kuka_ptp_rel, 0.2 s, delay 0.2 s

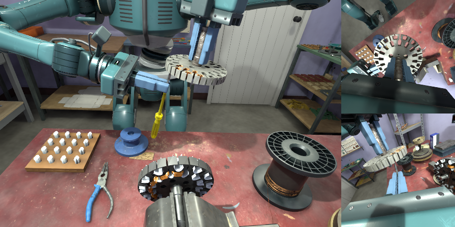R joints 74 37 -89 104 -37 19 -62, 449 70 256, 8 97 -21, 98 -12 -16, 3. L joints 102 43 -83 104 -74 96 21, 435 144 320, -1 -14 -99, 68 73 -11, 17. Torso joints 392. Base. Camera 844 77 432, -85 3 -53, 0 100 4

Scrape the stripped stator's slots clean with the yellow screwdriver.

R: PTP_REL {A1 0.57, A2 -1.28, A3 -0.94, A4 -0.27, A5 -0.55, A6 -1.24, A7 0.68}
R: GRIP(0.3)
L: PTP_REL {A1 -0.37, A2 -0.17, A3 0.44, A4 -0.14, A5 0.02, A6 0.39, A7 -4.24}
L: GRIP(0.0)
